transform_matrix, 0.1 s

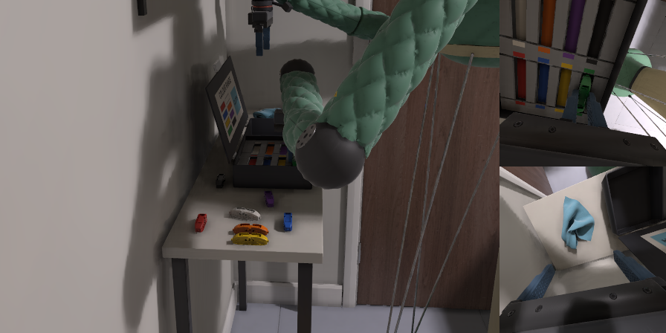R 644 -450 255, 0 0 -100, 0 100 0, 110. L 472 10 61, 0 -1 -100, -99 -10 0, 17. Base. Camera 274 1470 593, 20 -91 -35, -98 -21 -2
right matrix: -1.000 0.000 -0.002 0.644 0.000 1.000 0.002 -0.450 0.002 0.002 -1.000 0.255; gripper: 0.110
left matrix: 0.103 -0.995 0.004 0.472 -0.995 -0.103 -0.011 0.010 0.011 -0.003 -1.000 0.061; gripper: 0.017
base: 0.000 0.000 0.000

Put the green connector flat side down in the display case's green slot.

right matrix: -1.000 0.000 -0.001 0.644 0.000 1.000 0.001 -0.451 0.001 0.001 -1.000 0.255
left matrix: 0.104 -0.995 0.003 0.472 -0.995 -0.104 -0.005 0.013 0.006 -0.002 -1.000 0.061; gripper: 0.000
